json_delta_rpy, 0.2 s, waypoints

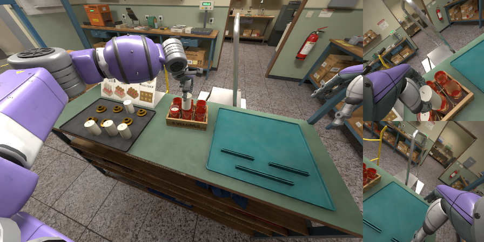R 497 -254 306, 0 0 -100, 100 0 0, 96, tips 15 -12 123, 21 106 124, 4 106 125, -13 107 122. L 599 157 190, 0 0 -100, -100 0 0, 38, tips 15 -19 124, 24 -73 125, 6 -72 125, -11 -42 56. Base. Camera 139 26 510, 66 23 -72, 32 -95 0

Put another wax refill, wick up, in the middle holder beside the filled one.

{"right": {"position": {"x": -0.3, "y": 0.4, "z": 0.3}, "thumb": {"thumb_x": 0.0, "thumb_y": 0.1, "thumb_z": 0.0}}, "left": {"position": {"x": 1.4, "y": -3.8, "z": -2.0}, "rotation": {"roll": -0.1, "pitch": -0.3, "yaw": -0.1}, "grip": 0.25, "thumb": {"thumb_x": 1.4, "thumb_y": -12.7, "thumb_z": -1.9}, "index": {"index_x": -0.9, "index_y": 7.2, "index_z": -1.2}, "middle": {"middle_x": -0.1, "middle_y": 6.4, "middle_z": -1.9}, "ring": {"ring_x": 0.0, "ring_y": 0.0, "ring_z": -0.1}}, "base": {"forward": 0.0, "left": 0.1, "turn_left": 0.0}}
